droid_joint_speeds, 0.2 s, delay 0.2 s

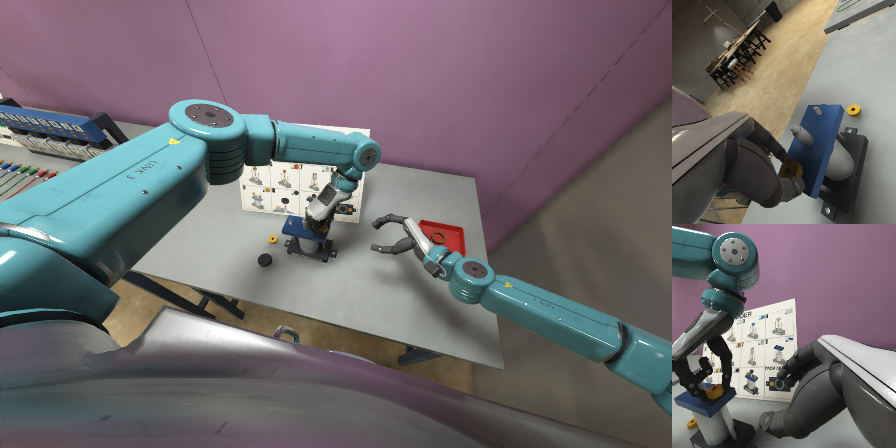R joints 44 43 -82 106 -34 -14 148, 427 -7 154, 2 87 -50, 98 9 19, 46, tips 15 17 125, 21 77 125, 4 77 125. L joints 85 10 -109 64 105 -103 -159, 427 138 142, 0 0 -100, 84 -55 0, 11, tips 16 -29 124, 16 -64 125, 7 -45 62. Torso joints 438. Base. Head 14 54. Camera 102 18 634, 57 14 -81, 25 -97 0

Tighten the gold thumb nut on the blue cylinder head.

[0.00, 0.00, 0.00, 0.00, 0.00, 0.00, 0.00, 0.52, 0.000, 0.000, 0.000, 0.000, 0.000, 0.000, 0.000, 0.000, 0.000, -0.11, 0.15, 0.22, -0.18, 0.28, 0.10, 0.73, 0.89, 0.000, 0.051, 0.015, -0.006, -0.060, 0.015, 0.000, 0.000, 0.000, 0.000, 0.000, 0.000, 0.00, 0.00, 0.00]
